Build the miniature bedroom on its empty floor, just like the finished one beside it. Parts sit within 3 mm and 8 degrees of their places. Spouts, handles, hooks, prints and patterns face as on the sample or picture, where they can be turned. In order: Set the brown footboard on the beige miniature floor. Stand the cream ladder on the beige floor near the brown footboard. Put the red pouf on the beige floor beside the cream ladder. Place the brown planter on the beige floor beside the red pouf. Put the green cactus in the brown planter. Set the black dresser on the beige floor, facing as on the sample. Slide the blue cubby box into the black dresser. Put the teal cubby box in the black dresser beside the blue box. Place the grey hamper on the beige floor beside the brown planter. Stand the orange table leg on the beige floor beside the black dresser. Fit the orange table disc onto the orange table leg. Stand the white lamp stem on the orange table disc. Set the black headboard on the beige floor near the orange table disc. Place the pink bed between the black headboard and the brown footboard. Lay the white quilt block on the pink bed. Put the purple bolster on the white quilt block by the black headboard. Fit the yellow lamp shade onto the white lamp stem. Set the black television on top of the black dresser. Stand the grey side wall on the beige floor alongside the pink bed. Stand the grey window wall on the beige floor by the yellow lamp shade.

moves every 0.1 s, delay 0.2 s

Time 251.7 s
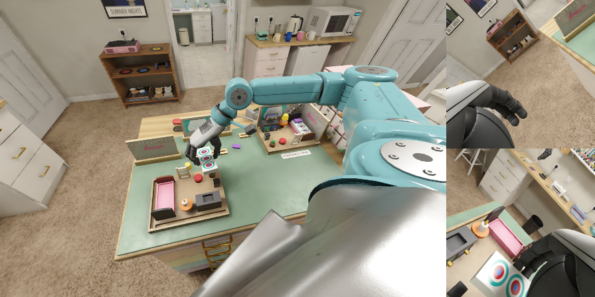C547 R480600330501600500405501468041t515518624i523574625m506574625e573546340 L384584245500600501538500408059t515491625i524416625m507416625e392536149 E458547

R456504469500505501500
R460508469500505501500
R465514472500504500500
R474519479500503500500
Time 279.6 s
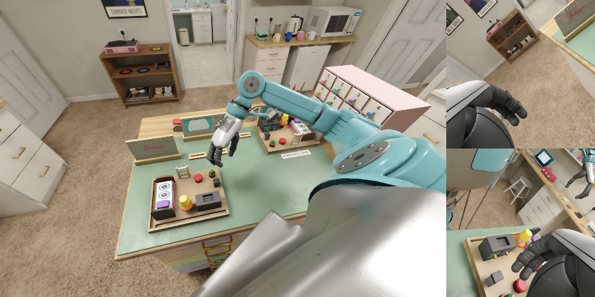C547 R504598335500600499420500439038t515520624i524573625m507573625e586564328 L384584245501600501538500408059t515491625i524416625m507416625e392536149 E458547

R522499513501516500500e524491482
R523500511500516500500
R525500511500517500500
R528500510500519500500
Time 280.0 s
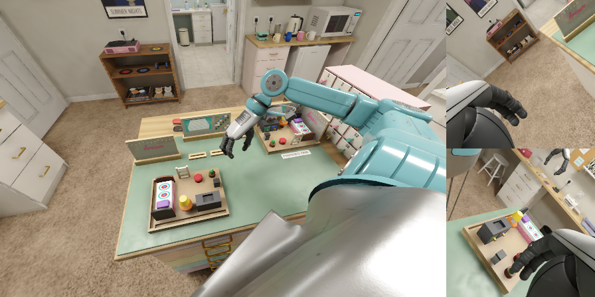C547 R513597341500600500409500458038t515520624i524573625m507573625e597560321 L384584245501600501538500408059t515491625i524416625m507416625e392536149 E458547

R529500509500520499500
R529500507500520499500
R529500505500519499500
R529501503500519500500
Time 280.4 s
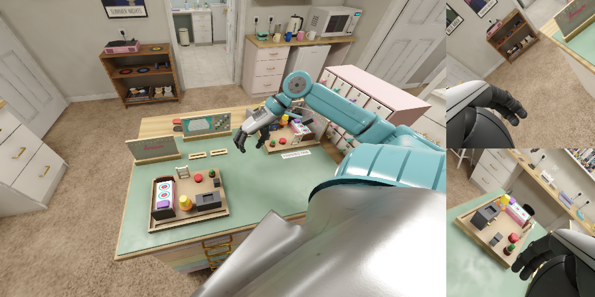C547 R525597345500600499401499485038t515520624i524573625m507573625e601571308 L384584245501600501538500408059t515491625i524416625m507416625e392536149 E458547

R529501502500519500500
R530501500500519499500
R530501498500519499500
R530501496500519499500
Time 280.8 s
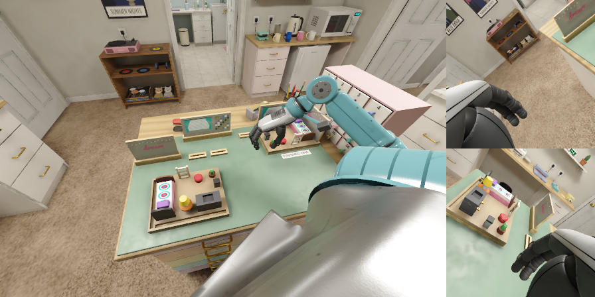C547 R537598346499600499401499514038t515520624i524573625m507573625e604578295 L384584245500600501538500408059t515491625i524416625m507416625e392536149 E458547

R530501494501519500500
R530501492501519500500
R531502491500520499500
R531502490499519499500
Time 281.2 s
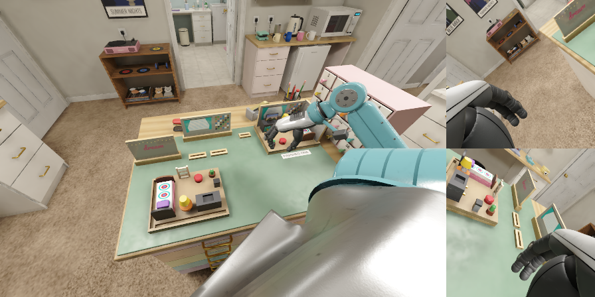C547 R550598344499600500409499542038t515520624i524573625m507573625e605583280 L384584245500600501538500408059t515491625i524416625m507416625e392536149 E458547

R531503489500519500500
R532503487500519500500
R532503486500519500500
R532505485500519500500
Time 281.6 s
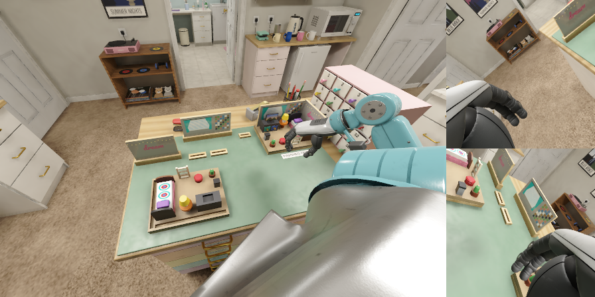C547 R564599340499600501425499566038t515520624i524573625m507573625e603586265 L384584245500600501538500408059t515491625i524416625m507416625e392536149 E458547

R532506484500519500500
R532506483500519499500
R531508484500519499500
R530510484500518500500
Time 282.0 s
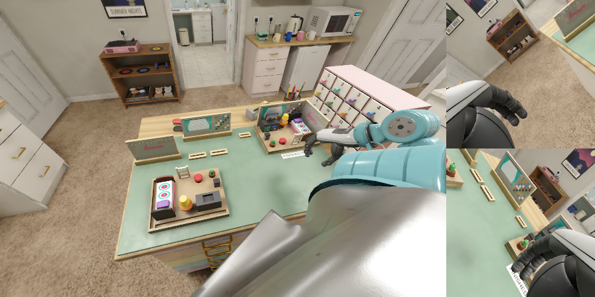C547 R580601332500600501450499587038t515520624i524573625m507573625e598587250 L384584245500600501538500408059t515491625i524416625m507416625e392536149 E458547

R527512485499516500500
R523513487499514500500
R516515491500510499500
R509516495500505499500
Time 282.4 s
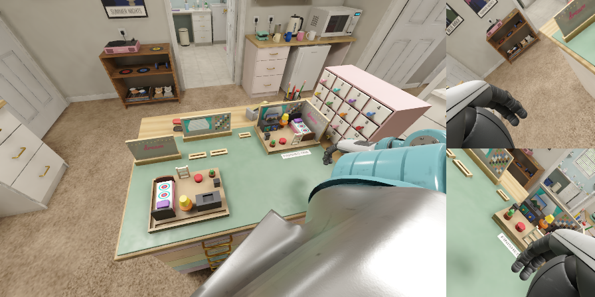C547 R591606326499600500472500596038t515520624i524573625m507573625e592588240 L384584245500600501538500408059t515491625i524416625m507416625e392536149 E458547

R504512498500502500500
R501506500
hold
R500500500
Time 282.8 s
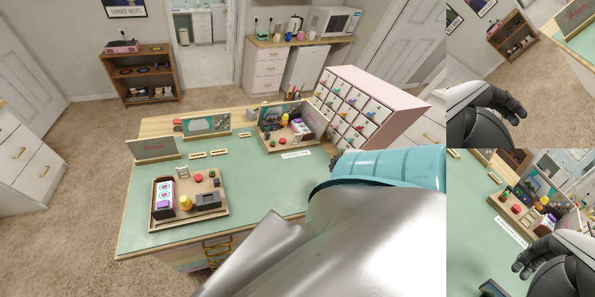C547 R594611325500600500477500597038t515520624i524573625m507573625e588590237 L384584245500600501538500408059t515491625i524416625m507416625e392536149 E458547

hold
R500502500t500506500i500495500m500494500
R500507500t500511500i500490500m500489500
R500511500t501504499i499499500m500498499
R500514500t501507499i499497500m499497499
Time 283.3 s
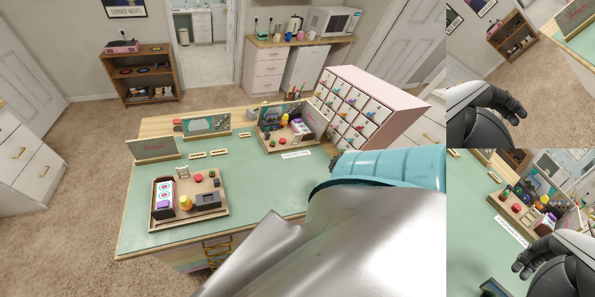C547 R594612325500600500477500597029t515525624i524569625m507568626e588590237 L384584245500600501538500408059t515491625i524416625m507416625e392536149 E458547

R499514500t500502500i500497500m500497500
R500513500i500496500m500496500
R500511499t500502500i500496500m500496500
R500508500i500499500m500499500
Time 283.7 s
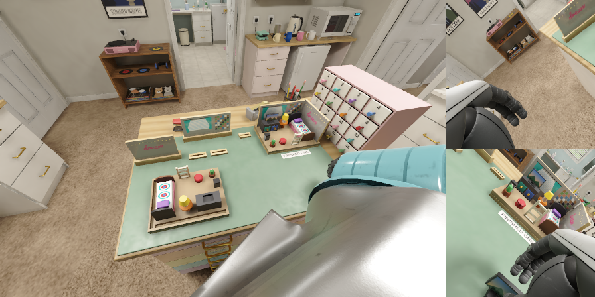C547 R594618325500600500477500597020t515530624i524566625m506565625e585592236 L384584245500600501538500408059t515491625i524416625m507416625e392536149 E458547

R500505500t500501500i500499500m500499500
Rt500501500i500499500
Rt500505499i500497499m500497499
Rt499500500i500499500m500499500
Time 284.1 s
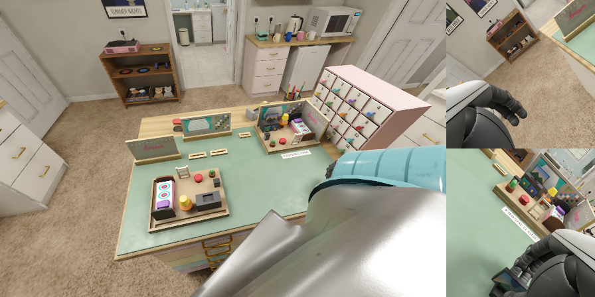C547 R594621324500600500477500597017t515531624i524563625m506563625e584592236 L384584245500600501538500408059t515491625i524416625m507416625e392536149 E458547

Rt500503499i500498499m500498499
Rt500502501i500497501m500497501
hold
Rt500502501i500497501m500497501
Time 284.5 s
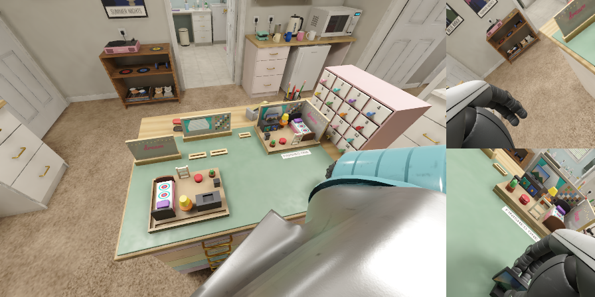C547 R594621324500600500477500597010t515534624i524560625m507560625e584592236 L384584245500600501538500408059t515491625i524416625m507416625e392536149 E458547

Rt500504500i500494500m500495500
Rt500505500i500494500m500495500
Rt500505500i500493500m500495500
Rt500502499i500498499m500499499
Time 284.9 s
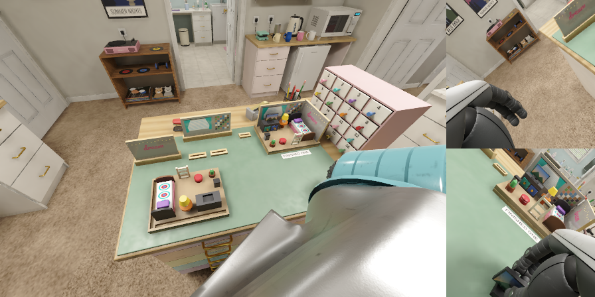C547 R594621325500600500477500597003t515537625i524555626m507555626e584592236 L384584245500600501538500408059t515491625i524416625m507416625e392536149 E458547

Rt500507497i499496498m499497498
Rt501512495i498495497m499495497
Rt502514495i498494497m499494497
R500497500m500493497
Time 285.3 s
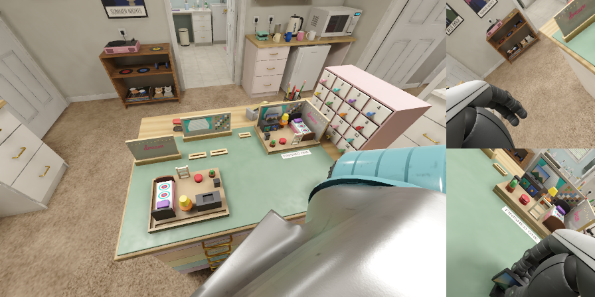C547 R594621324500600500477500597002t515538624i524554626m506555625e584592236 L384584245500600501538500408059t515491625i524416625m507416625e392536149 E458547

R500491500
R498484501500498500500i499493498
R495477501500496500500
R490474502500492500500e515493508
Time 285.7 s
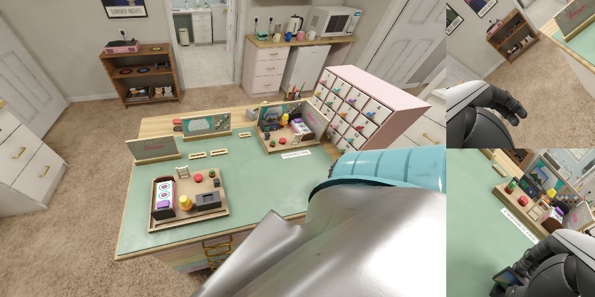C547 R593616325500600500475500597001t515538624i524554626m507555625e586591236 L384584245500600501538500408059t515491625i524416625m507416625e392536149 E458547

R484474504500488500500
R480477506500484500500
R478481506500482500500
R476485506500481500500
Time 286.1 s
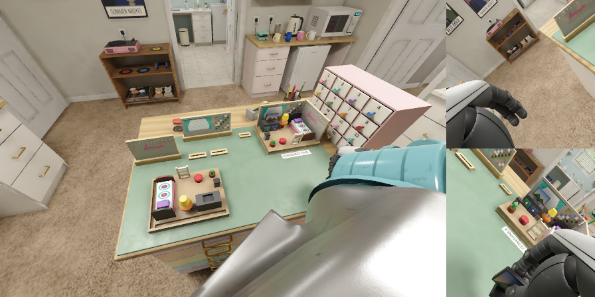C547 R586605326500600500457500590001t515538624i524554626m507555625e593588241 L384583245500600501538500408059t515491625i524416625m507416625e392536149 E458547

R476488505500481500500
R476491505500480500500
R476493505500480501500
R476494505499481501500
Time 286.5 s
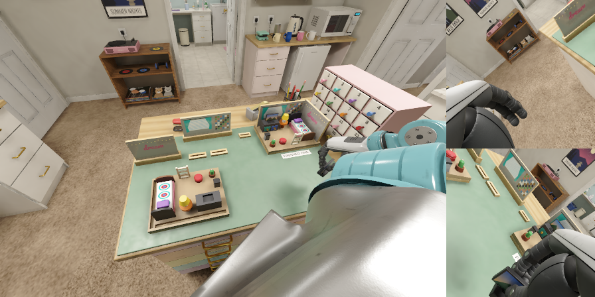C547 R576600329500600501433500574001t515538624i524554626m507555625e600585249 L384583245500600501538500408059t515491625i524416625m507416625e392536149 E458547

R476494505500481500500
R476495504500481500500
R476496503500481500500
R477496503500481500500
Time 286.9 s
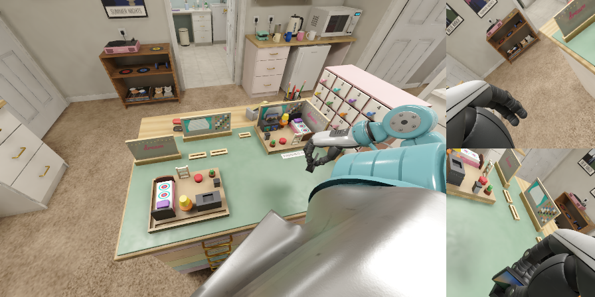C547 R565598330500600500415500552001t515538624i524554626m507555625e604583259 L384583245500600501538500408059t515491625i524416625m507416625e392536149 E458547

R477497503500481501500
R477498502500481501500
R476498501500481500500
R476498501500480500500
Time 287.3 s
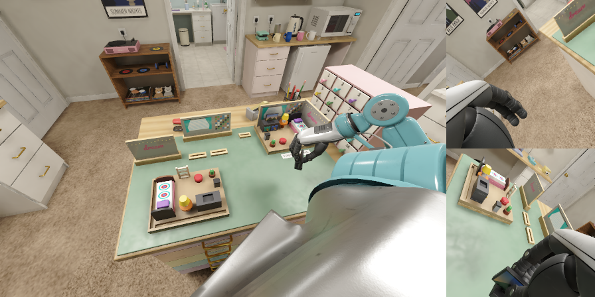C547 R555597331500600500403500526001t515538624i524554626m507555625e607581270 L384583245500600501538500408059t515491625i524416625m507416625e392536149 E458547

R477498500500480500500
R478499499500481500500
R478499499500481500500
R478499498500482501500
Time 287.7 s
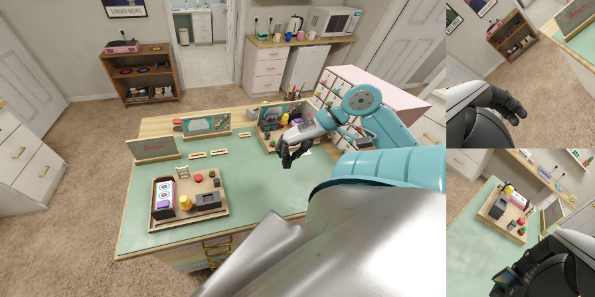C547 R545596331500600500400500497001t515538624i524554626m507555625e608578282 L384583245500600501538500408059t515491625i524416625m507416625e392536149 E458547

R481500498500484501500
R487500498500489500500
R494500499500495500500
hold
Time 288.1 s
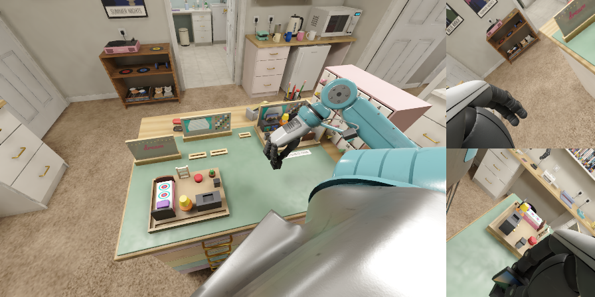C547 R539596330500600500403500478001t515538624i524554626m507555625e607575292 L384583245500600500538500408059t515491625i524416625m507416625e392536149 E458547

hold
R493500499500495500500
R486500498500488500500
R481500497500484500500
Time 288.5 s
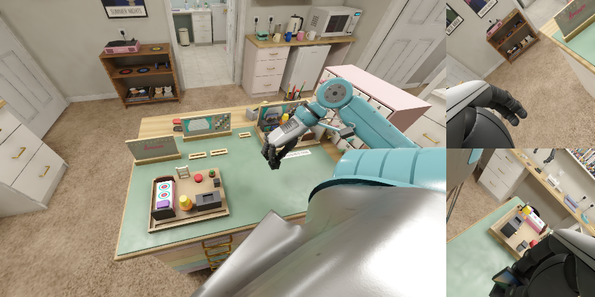C547 R537596330500600500403500474001t515538624i524554626m507555625e607574294 L384583245500600501538500408059t515491625i524416625m507416625e392536149 E458547

R479500495500483500500
R479500494500482500500
R479500494500481501500
R478500493500481501500
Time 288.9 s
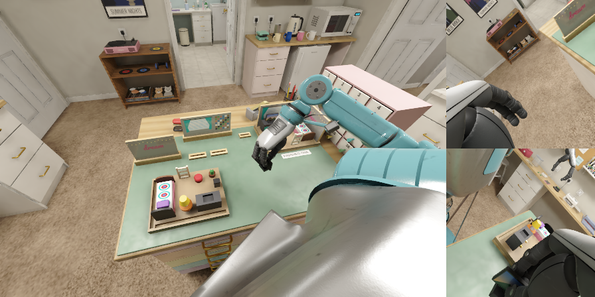C547 R528596328500600500415500447001t515538624i524554626m507555625e604568306 L384583245500600501538500408059t515491625i524416625m507416625e392536149 E458547

R478500492500481501500
R478500491500481500500
R479500491499481500500
R482500492499483500500
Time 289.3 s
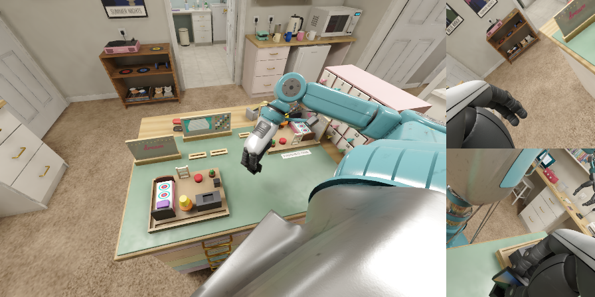C547 R519596324500600500431500428001t515538624i524554626m507555625e599555320 L384583245500600500538500408059t515491625i524416625m507416625e392536149 E458547

R483500493500485501500e469422527
R481501492500484501500e461441523
R479501489500482501500e456462521
R478501489500481500500
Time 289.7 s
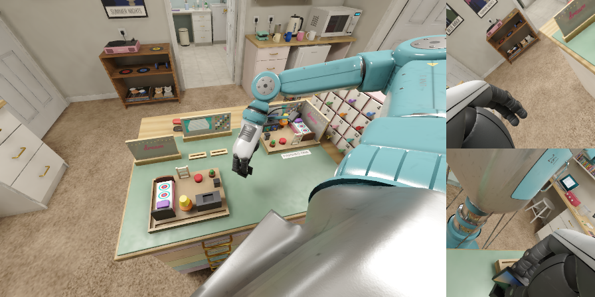C547 R511597320500600500454500411001t515538624i524554626m507555625e585524333 L384584245500600500538500408059t515491625i524416625m507416625e391536149 E458547

R478501488500481500500
R479502487500481501500
R480502488500481501500
R480502488499481501500
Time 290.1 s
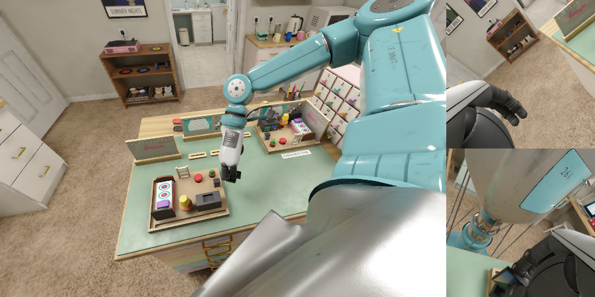C547 R502597316500600500477500403001t515538624i524554626m507555625e566515339 L384583245500600500538500408059t515491625i524416625m507416625e392536149 E458547

R479502487499482500500
R480503487500483500500
R482504489500484500500
R485504491500486501500
